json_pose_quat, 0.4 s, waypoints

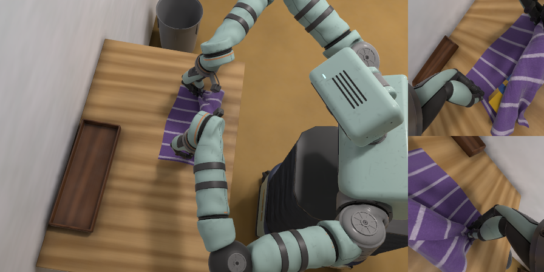R 584 -139 788, -33 1 -94, 94 -6 -34, 0, tips 13 34 105, 19 43 106, 3 38 105. L 574 61 796, -35 3 -94, -94 7 35, 0, tips 12 -37 103, 18 -42 105, 3 -39 104. Base. Camera 567 430 1762, -2 -40 -91, -98 -15 9
{"right": {"position": [0.584, -0.139, 0.788], "rotation": [0.122, -0.718, -0.674, 0.119], "gripper": 0.000, "thumb": [0.013, 0.034, 0.105], "index": [0.019, 0.043, 0.106], "middle": [0.003, 0.038, 0.105]}, "left": {"position": [0.574, 0.061, 0.796], "rotation": [0.120, 0.670, -0.721, -0.129], "gripper": 0.000, "thumb": [0.012, -0.037, 0.103], "index": [0.018, -0.042, 0.105], "middle": [0.003, -0.039, 0.104]}, "base": [0.000, 0.000, 0.000]}

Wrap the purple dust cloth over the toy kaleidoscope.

{"right": {"position": [0.583, -0.139, 0.788], "rotation": [0.121, -0.719, -0.674, 0.118], "thumb": [0.018, 0.069, 0.085], "index": [0.014, 0.018, 0.092], "middle": [0.004, 0.028, 0.099]}, "left": {"position": [0.575, 0.061, 0.797], "thumb": [0.012, -0.038, 0.103], "index": [0.018, -0.041, 0.105], "middle": [0.002, -0.042, 0.105]}}
